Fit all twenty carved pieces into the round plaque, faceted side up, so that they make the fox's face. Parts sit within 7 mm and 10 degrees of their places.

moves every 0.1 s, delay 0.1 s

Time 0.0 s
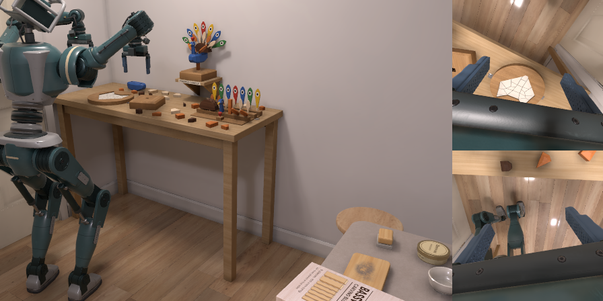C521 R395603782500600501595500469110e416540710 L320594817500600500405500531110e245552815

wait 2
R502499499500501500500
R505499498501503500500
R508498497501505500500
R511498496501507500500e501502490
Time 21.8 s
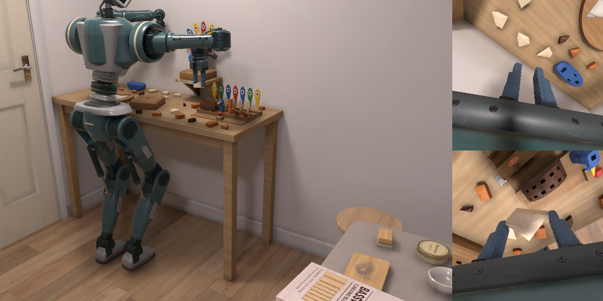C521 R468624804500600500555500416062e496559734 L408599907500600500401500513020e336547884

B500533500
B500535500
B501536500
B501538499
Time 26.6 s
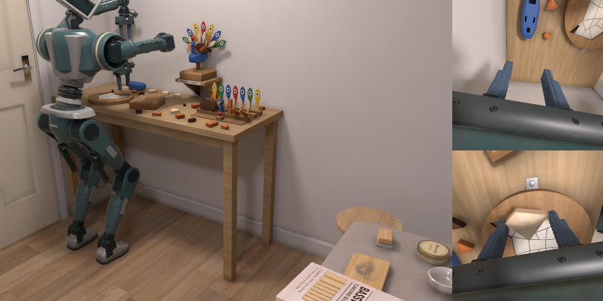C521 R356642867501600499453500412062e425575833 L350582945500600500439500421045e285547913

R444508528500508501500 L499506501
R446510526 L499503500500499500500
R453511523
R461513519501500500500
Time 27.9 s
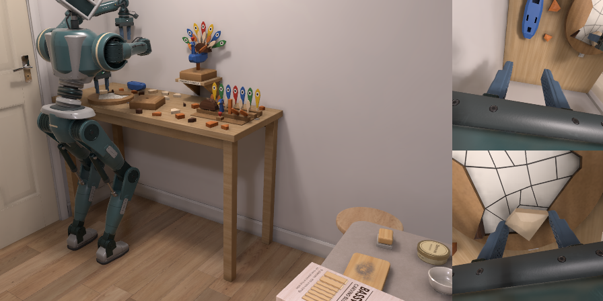C521 R323651883500600500444500417062e391583854 L350584945500600500443500418045e284548914

R499506499
R499506499
R500506500
R500505500
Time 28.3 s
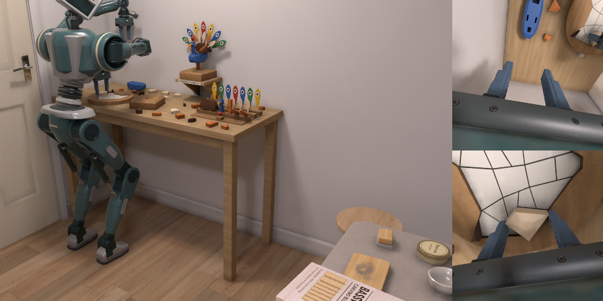C521 R322653882500600500444500417062e391584854 L350584945500600500443500418045e284548914

R499503500
hold
R499500500
hold
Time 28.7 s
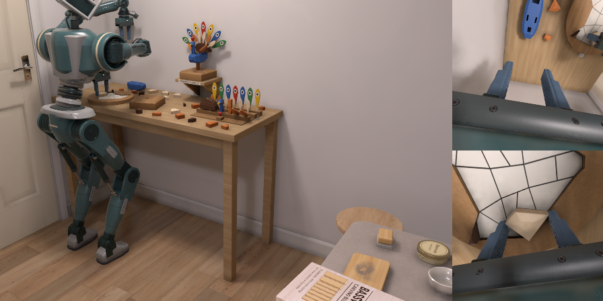C521 R322655882500600500444500417062e390584854 L350584945500600500443500418045e284548914

hold
R500500500500500500508
hold
hold
hold
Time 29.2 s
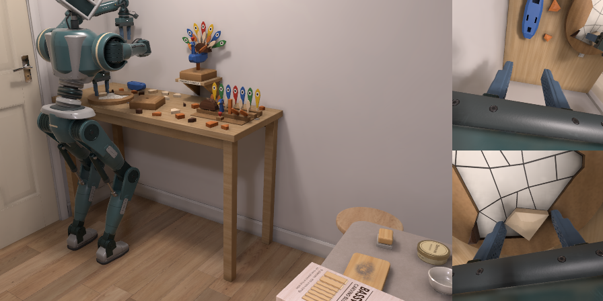C521 R322655882500600500444500417070e390584854 L350584945500600500443500418045e284548914

hold
R500497500
R500494500
R500491500
R503488498500501500500
R515485491500506500500
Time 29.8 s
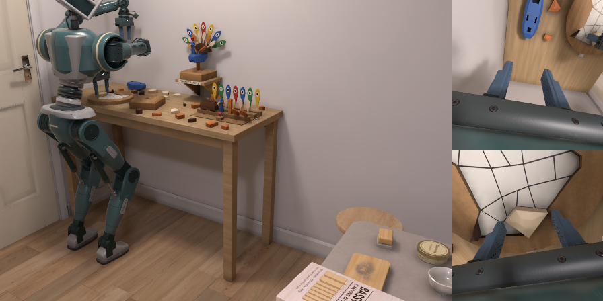C521 R322653882500600500444500417070e390583854 L350584945500600500443500418045e284548914

R529483483499513500500
R540480476499518500500
R547477471500520500490
R550477469500521500500
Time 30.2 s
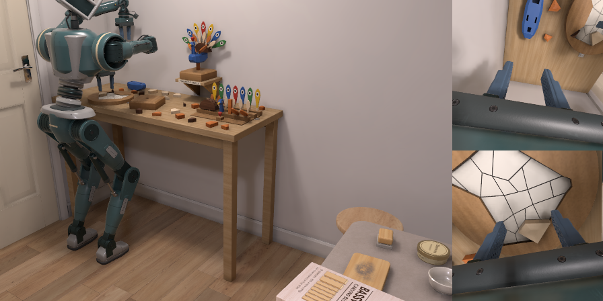C521 R333645876500600500432500427070e402579850 L350584945500600500443500418045e284548914

R551478470499522500500
R551479470499522500500
R551480470499521499500
R551480470499521499500
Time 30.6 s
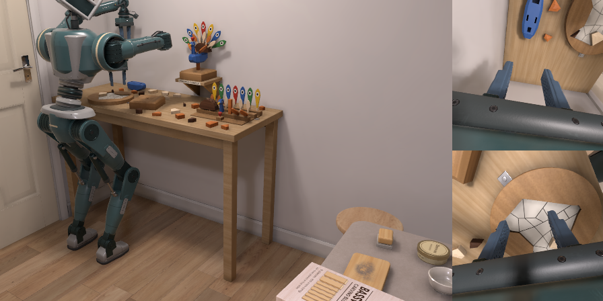C521 R354636863499600501412500452060e423572835 L350584945500600500443500418045e284548914

R552481470499521500500e537486442
R553482471499521500500e534489436
R554483471499521499500
R554484472499521499500
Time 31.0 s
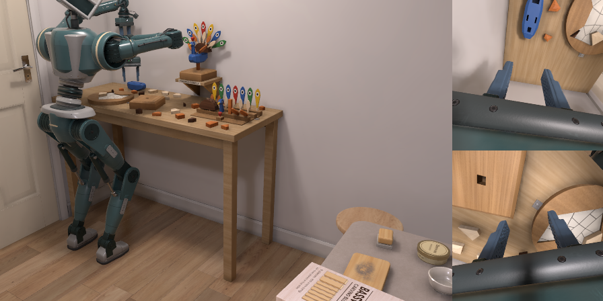C521 R376628851499600500402499480060e439567810 L350584945500600500443500418045e284548914

R555484472500520500500
R555486473500519500500
R556487474499519499500
R556487476499519499500
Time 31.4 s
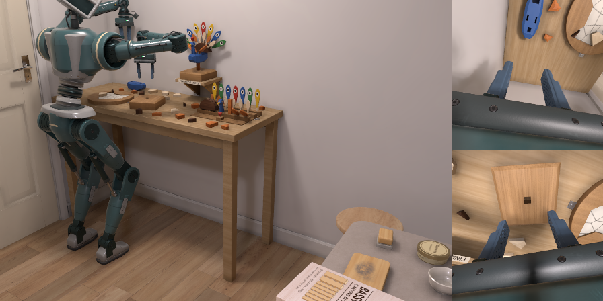C521 R398621838499600501400499510060e446569779 L350584945500600500443500418045e284548914

R557488478499519500500
R559489479499518500500
R561490481499518499500
R561491484500517499500
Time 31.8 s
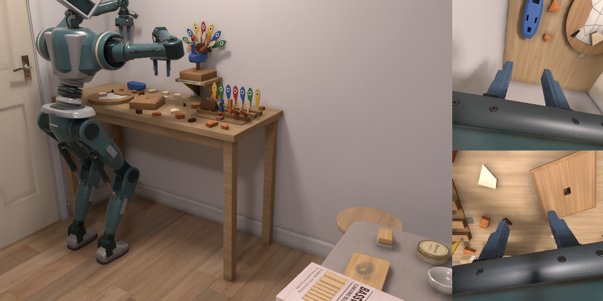C521 R422616828499600500407499537060e443573757 L350584945500600500443500418045e284548914

R561493488500517499500
R563495492500516499500
R564497497499516499500
R564501503499517499500e505496515
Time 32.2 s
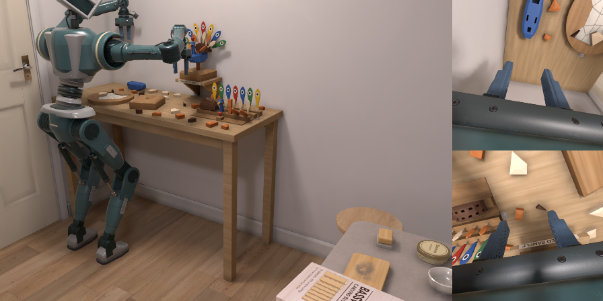C521 R448613823499600501419499558060e440575749 L350584945500600500443500418045e284548914

R563506510499517499500e508493524
R561513516500518499500e509493530
R557521521500521499500
R549531523500524499500
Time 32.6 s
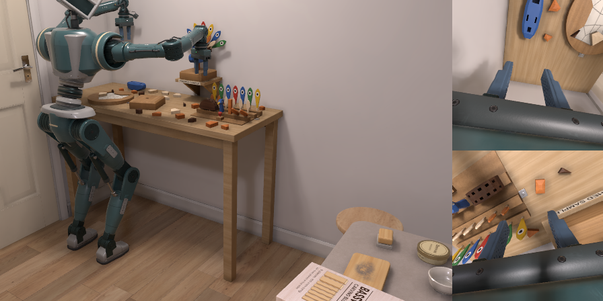C521 R474615825499600500436499577060e443572758 L350584945500600500443500418045e284548914

R541540524500526498500
R533549522500529498500
R525552518500530499500
R520556513499527499500
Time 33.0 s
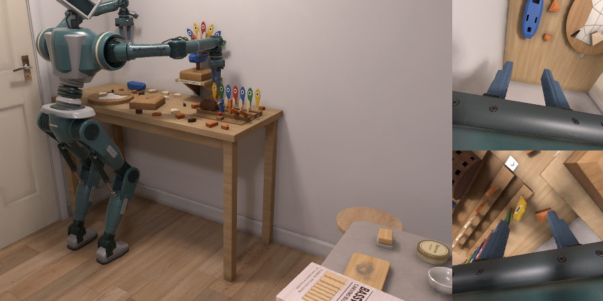C521 R491628835500600501469499595060e446574774 L350584945500600500443500418045e284548914

R516544512500523499500
R509527509500516499500
R505515506501510499500
R503508504
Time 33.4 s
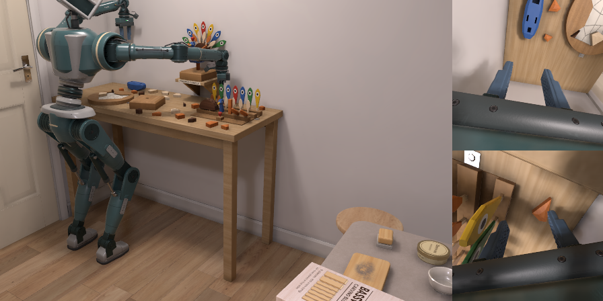C521 R497647839500600499502501600060e446581785 L350584945500600500443500418045e284548914

R501503502500501500500
hold
hold
hold
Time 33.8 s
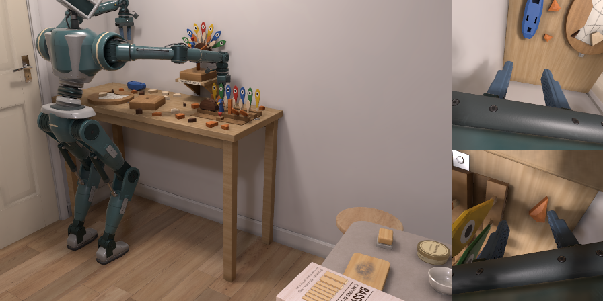C521 R498649840500600500507500600060e446582787 L350584945500600500443500418045e284548914

hold
R501500502500505500490
R501501505500509500500
R501504509500514500500
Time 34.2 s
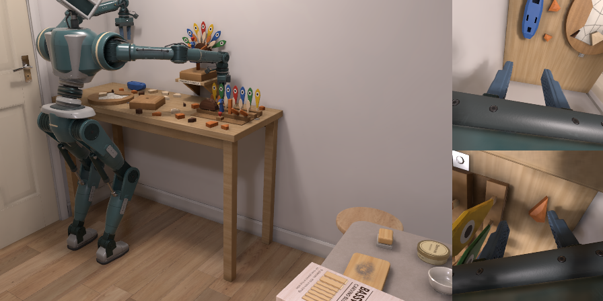C521 R498649840500600500509500600057e446582788 L350584945500600500443500418045e284548914

R501506510500517500500
R501507508500514500500
R501507505500509500500
R501505502
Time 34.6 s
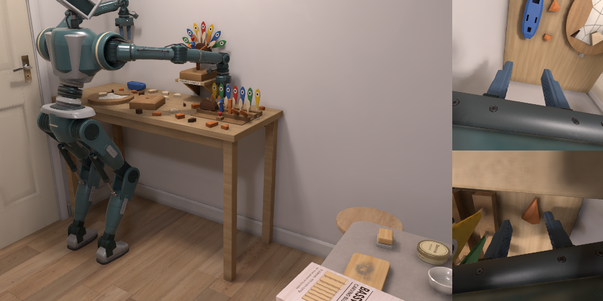C521 R499651844500600500529500596050e445584793 L350584945500600500443500418045e284548914

R500502501
hold
R500500500
hold
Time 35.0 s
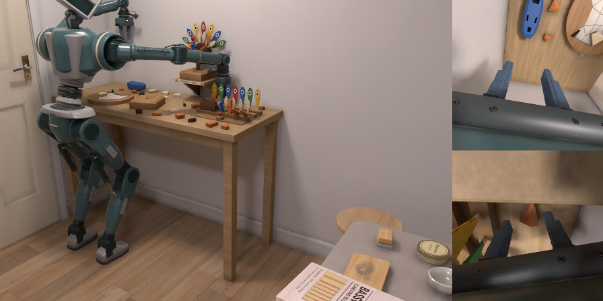C521 R499652844500600500533500595050e445584794 L350584945500600500443500418045e284548914

R500502500
R500507500
R500512500
R500514500
R499513500
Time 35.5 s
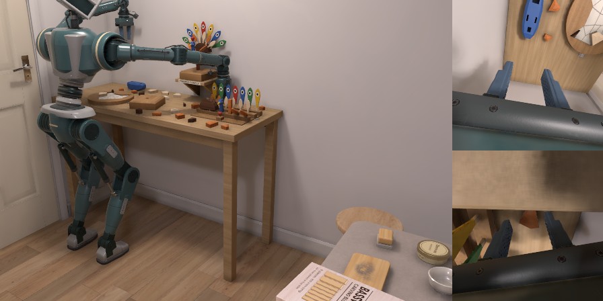C521 R499655844500600500533500595050e445586795 L350584945500600500443500418045e284548914

R500508500
R500505500500500499477
hold
R500501500500500500500
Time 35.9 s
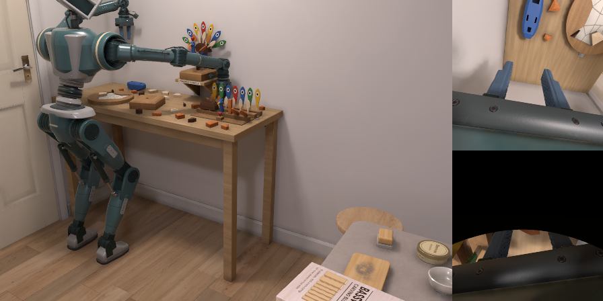C521 R499659844500600500533500595050e444587795 L350584945500600500443500418045e284548914

hold
hold
hold
R500497499
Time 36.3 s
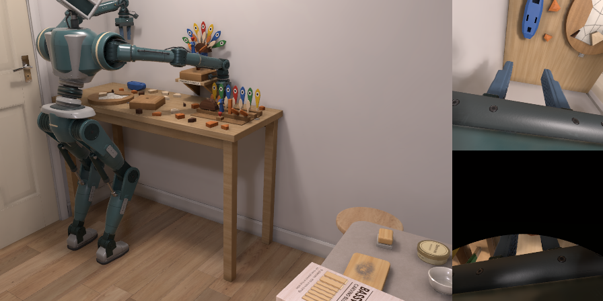C521 R499659844500600500533500595030e444588795 L350584945500600500443500418045e284548914

R498490498500499500500
R495479494500496500500
R489465486500492500500
R485454480500488500500
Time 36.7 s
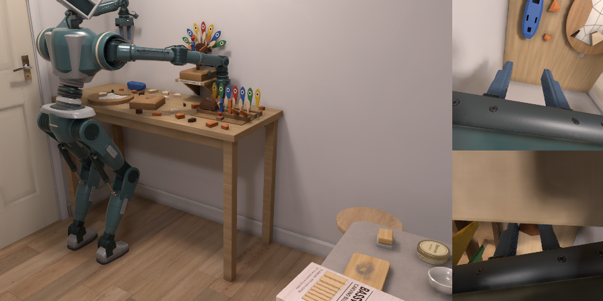C521 R497653843500600500529500596030e445585792 L350584945500600500443500418045e284548914

R481447479500485501500
R477444478500483501500
R473445481500481500500e497482464
R464450478498481501500e495485465
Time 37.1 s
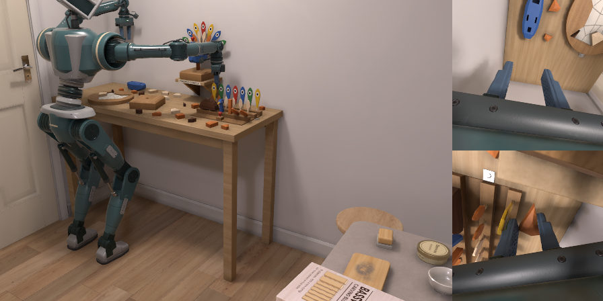C521 R490632837501600501506498600029e446576775 L351584946500600499444499417045e284548914

R449455476498479502500e493489464
R442473479499479501500e493497467
R441492492499478501500
R438502498499478502500
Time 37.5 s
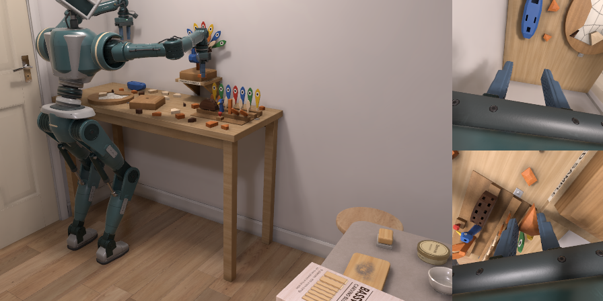C521 R470617828501600501476499597030e443572759 L350584945500600500443500418045e284548914

R435506499499479502500
R435510500499479501500
R436514503500478501500
R437516507500478501500
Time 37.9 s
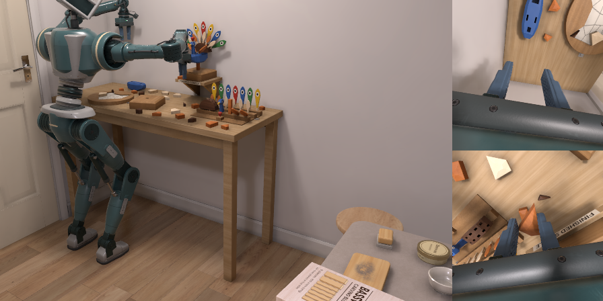C521 R443620828501600500448501585030e442574754 L350584945500600500443500418045e284548914

R437517510500477501500
R438518512499476501500
R439519515499475502500e509495540
R441520518500475502500
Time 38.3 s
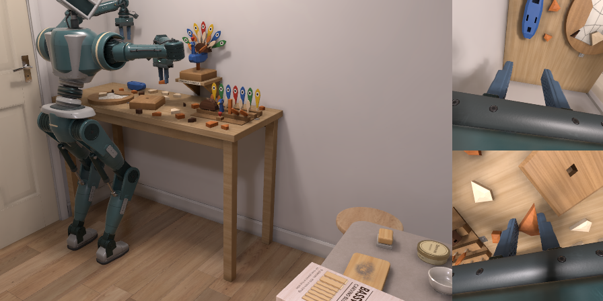C521 R417627833501600500422501563030e444574761 L350584945500600500443500418045e284548914

R442520521500475501500
R443520524500475501500
R444520527500474501500e493503574
R447519529501475501500e485504573
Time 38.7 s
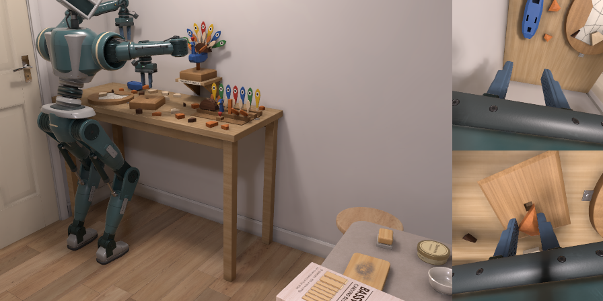C521 R393636842500600499405501531030e446574785 L350584945500600500443500418045e284548914

R449519532501474501500
R450520535501474501500
R452519537500475500500
R455518536500476500500
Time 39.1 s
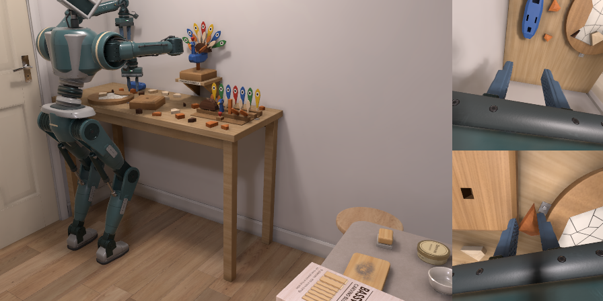C521 R372644856500600500400500493030e438577815 L350584945500600500443500418045e284548914

R461515532500479501500
R470512526501484501500
R481508518501489500500
R490505511501493500500
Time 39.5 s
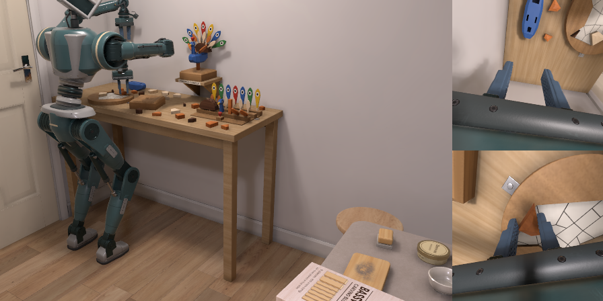C521 R357650868500600500406500466030e424582834 L350584945500600500443500418045e284548914

R496502505
hold
hold
R500501501
R500503501
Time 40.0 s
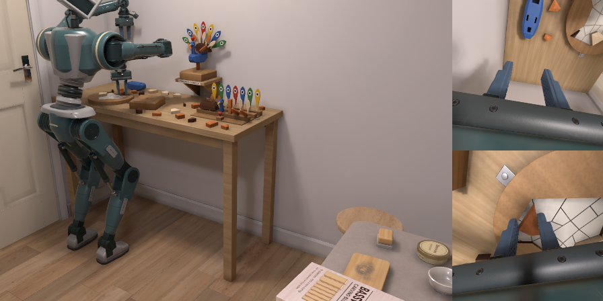C521 R355651870500600500407500462030e421583837 L350584945500600500443500418045e284548914

R501505501500501500500
R501506501e499499501
R500506501
R500505500
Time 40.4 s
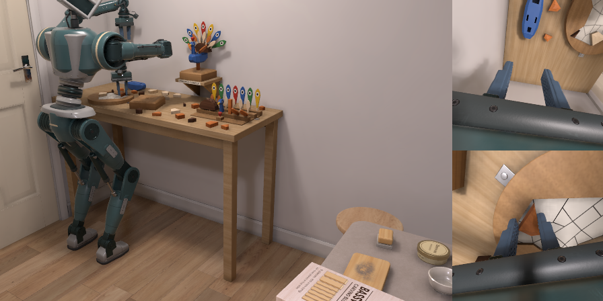C521 R355653870500600500407500463030e421583837 L350584945500600500443500418045e284548914

R500505499
R501504499
R501503500
R501501500
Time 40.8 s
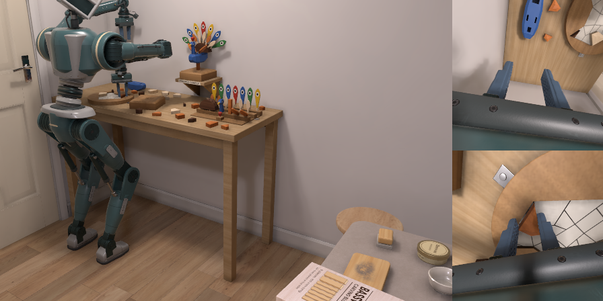C521 R355655870500600500407500463030e421584837 L350584945500600500443500418045e284548914

hold
hold
R500500500500500500508
hold
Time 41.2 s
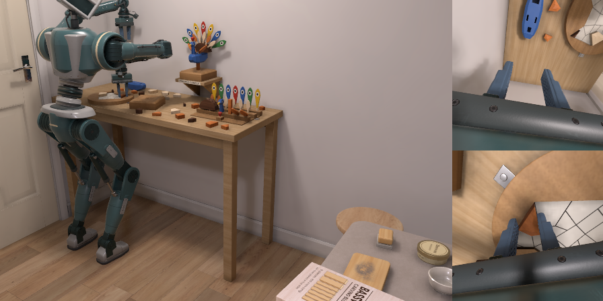C521 R356655870500600500407500463030e421584837 L350584945500600500443500418045e284548914

hold
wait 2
R500498500
R500495500
R500492500
